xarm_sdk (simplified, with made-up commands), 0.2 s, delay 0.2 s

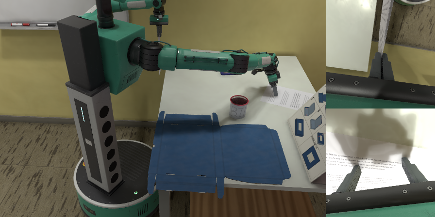R 692 -674 15, 17 -28 -94, 86 50 0, 85. L 535 44 250, -1 1 -100, -50 86 1, 2. Base. Camera -950 -1055 1030, 65 48 -59, 58 -82 -2
right.set_servo_cartesian([692.0, -673.9, 15.4, 180.0, 19.2, 120.2])
right.set_gripper_position(655)
left.set_servo_cartesian([534.9, 44.3, 250.4, 179.6, -0.1, -149.8])
left.set_gripper_position(13)
base.move(0.0, 0.0, 0.0)

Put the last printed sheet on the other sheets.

right.set_servo_cartesian([679.9, -642.6, 12.6, 180.2, 17.5, 120.8])
left.set_servo_cartesian([535.5, 43.8, 250.4, 179.6, -0.1, -149.8])
left.set_gripper_position(1)
base.move(0.1, 0.1, 0.0)
